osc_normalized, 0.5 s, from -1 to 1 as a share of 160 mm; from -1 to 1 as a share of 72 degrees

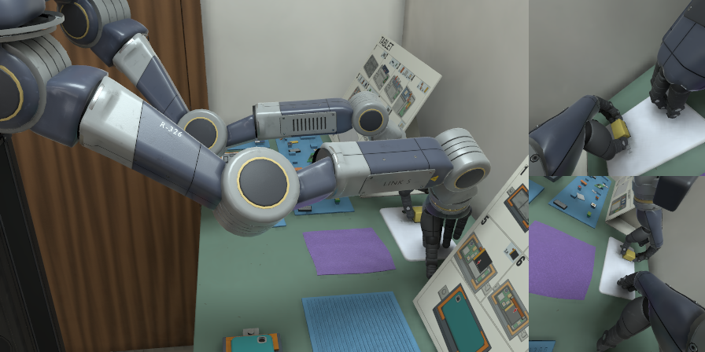R 648 -85 26, -3 -13 -99, 33 93 -13, 96, tips 15 -12 123, 21 106 124, 5 106 126, -13 107 122, -28 104 102. L 685 69 24, 1 0 -100, -100 0 -1, 28, tips 16 -27 124, 24 -69 125, 7 -69 125, -10 -43 56, -22 -42 51. Base. Camera 324 -816 559, 5 90 -44, 100 -7 -3

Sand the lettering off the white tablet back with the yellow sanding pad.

[-0.002, 0.002, 0.002, 0.000, 0.000, 0.000, -1.00, 0.000, 0.000, 0.000, 0.000, 0.000, 0.000, -0.002, 0.005, -0.006, 0.000, 0.000, 0.000, 0.000, 0.000, 0.000, -0.154, 0.009, -0.016, 0.000, 0.000, 0.000, 0.74, 0.000, 0.000, 0.000, 0.000, 0.000, 0.000, 0.000, 0.000, 0.000, 0.000, 0.000, 0.000, 0.000, 0.000, 0.000, 0.000, 0.000, 0.000]
